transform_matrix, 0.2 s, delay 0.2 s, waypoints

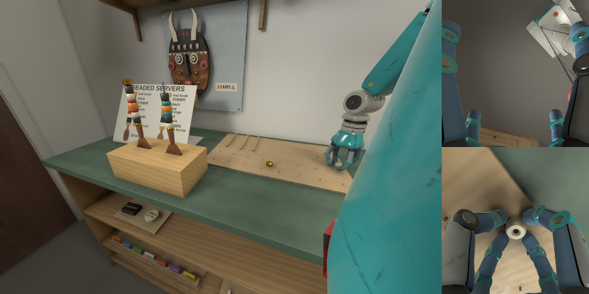R 118 -677 820, 0 0 -100, -47 88 0, 26, tips 0 -20 123, 20 0 123, 0 20 123, -20 0 123. L 454 161 1274, 0 0 -100, 0 -100 0, 126, tips 0 73 123, 73 0 123, 0 -73 123, -73 0 123. Base. Head -49 26. Camera 137 -69 1103, 59 -68 -44, -75 -66 0
right matrix: -0.885 -0.466 -0.002 0.118 -0.466 0.885 0.005 -0.677 0.000 0.005 -1.000 0.820; gripper: 0.026; thumb: 0.000 -0.020 0.123; index: 0.020 0.000 0.123; middle: 0.000 0.020 0.123; ring: -0.020 0.000 0.123
left matrix: 1.000 -0.004 0.002 0.454 -0.004 -1.000 -0.003 0.161 0.002 0.003 -1.000 1.274; gripper: 0.126; thumb: 0.000 0.073 0.123; index: 0.073 0.000 0.123; middle: 0.000 -0.073 0.123; ring: -0.073 0.000 0.123
base: 0.000 0.000 0.000
head: -0.849 0.451

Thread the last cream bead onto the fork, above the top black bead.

right matrix: -0.883 -0.470 -0.004 0.118 -0.470 0.883 0.006 -0.677 0.001 0.007 -1.000 0.820; gripper: 0.002; thumb: 0.000 -0.012 0.123; index: 0.012 0.000 0.123; middle: 0.000 0.012 0.123; ring: -0.012 0.000 0.123
left matrix: 1.000 0.000 -0.001 0.454 0.000 -1.000 0.000 0.160 -0.001 0.000 -1.000 1.274
base: 0.000 0.000 0.001
head: -0.845 0.450
